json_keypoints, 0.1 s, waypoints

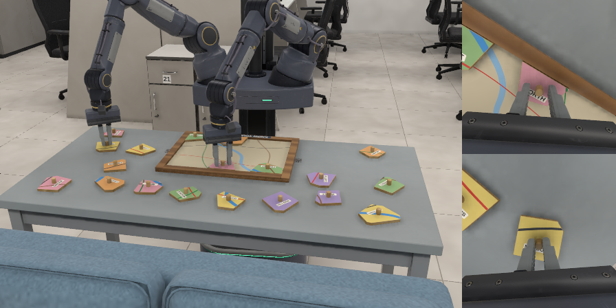R 407 -489 803, 0 1 -100, 46 -89 -1, 12. L 550 -57 809, 0 0 -100, 37 -93 0, 29. Base. Camera 1919 154 1450, -91 -12 -41, -13 99 -2
{"right": {"points": [407.1, -489.3, 923.0, 399.7, -474.4, 803.1, 414.5, -502.7, 802.9]}, "left": {"points": [550.5, -57.3, 929.1, 559.2, -80.2, 809.1, 541.3, -34.6, 809.1]}, "base": [0.0, 0.0, 0.000]}

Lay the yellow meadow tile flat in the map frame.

{"right": {"points": [406.8, -488.2, 932.7, 400.3, -474.8, 812.8, 413.6, -500.3, 812.7]}, "left": {"points": [550.0, -56.5, 938.2, 559.0, -79.3, 818.2, 541.5, -33.5, 818.2]}, "base": [-0.2, 0.1, 0.000]}
